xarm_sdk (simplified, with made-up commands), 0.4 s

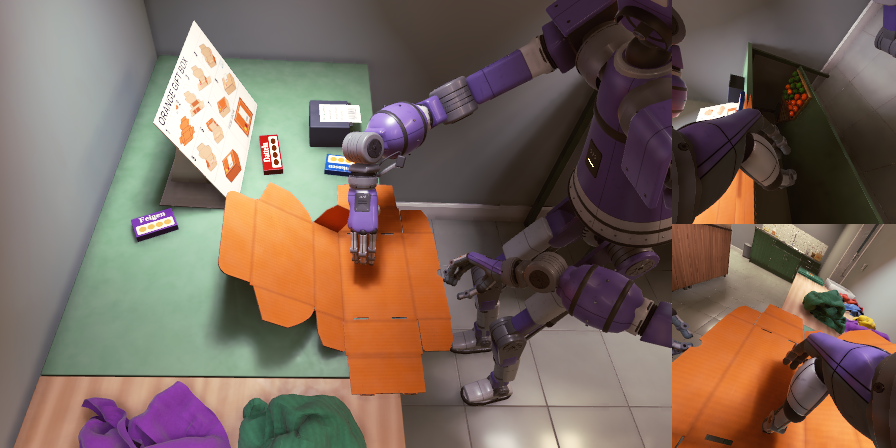R 508 27 854, -14 4 -99, 23 97 1, 84, tips 15 -3 124, 21 96 126, 4 96 125, -13 96 122. L 300 111 766, 59 13 -79, -19 98 2, 25, tips 15 -27 124, 21 -66 125, 4 -68 125, -12 -68 122. Base. Camera 729 719 1773, -12 -63 -77, -99 12 6
right.set_servo_cartesian([508.2, 27.3, 854.0, 179.4, -8.3, 166.7])
right.set_gripper_position(740)
right.move_thumb(15.0, -2.6, 124.4)
right.move_index(20.8, 96.0, 125.5)
right.move_middle(4.0, 95.8, 125.5)
right.move_ring(-12.8, 96.4, 121.8)
left.set_servo_cartesian([300.0, 110.5, 765.8, 178.7, 37.5, -169.8])
left.set_gripper_position(219)
left.move_thumb(15.0, -26.9, 124.1)
left.move_index(20.9, -65.9, 125.5)
left.move_middle(4.1, -67.5, 124.7)
left.move_ring(-12.4, -67.5, 121.7)
base.move(0.0, 0.0, 0.0)

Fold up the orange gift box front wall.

right.set_servo_cartesian([514.0, 26.2, 823.1, 179.8, -6.9, 173.7])
right.set_gripper_position(737)
right.move_thumb(15.0, -2.2, 124.4)
right.move_index(20.6, 95.8, 125.5)
right.move_middle(4.0, 96.0, 125.5)
right.move_ring(-12.8, 96.6, 121.8)
left.set_servo_cartesian([300.1, 110.0, 763.0, 178.8, 37.7, -170.0])
left.set_gripper_position(193)
left.move_thumb(14.9, -27.8, 124.7)
left.move_index(20.9, -66.2, 125.5)
left.move_middle(4.1, -65.5, 124.7)
left.move_ring(-12.4, -66.1, 121.7)
base.move(0.0, -0.1, 0.0)
